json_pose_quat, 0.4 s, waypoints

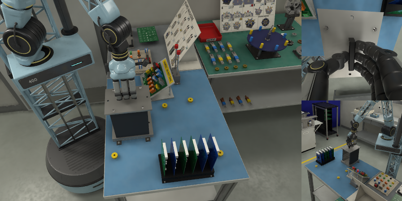R 460 264 254, 9 -4 -100, 89 -45 10, 8, tips 0 -17 176, 30 14 179, 0 15 178, -30 15 178. Base. Camera 1076 29 928, -58 33 -75, 53 85 -4
{"arm": {"position": [0.460, 0.264, 0.254], "rotation": [0.040, 0.850, 0.525, 0.029], "gripper": 0.008, "thumb": [0.000, -0.017, 0.176], "index": [0.030, 0.014, 0.179], "middle": [0.000, 0.015, 0.178], "ring": [-0.030, 0.015, 0.178]}, "base": [0.000, 0.000, 0.000]}

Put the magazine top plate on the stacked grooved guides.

{"arm": {"position": [0.460, 0.264, 0.248], "gripper": 0.000, "thumb": [0.000, -0.005, 0.171], "index": [0.030, 0.006, 0.176], "middle": [0.000, 0.008, 0.175], "ring": [-0.030, 0.008, 0.175]}}
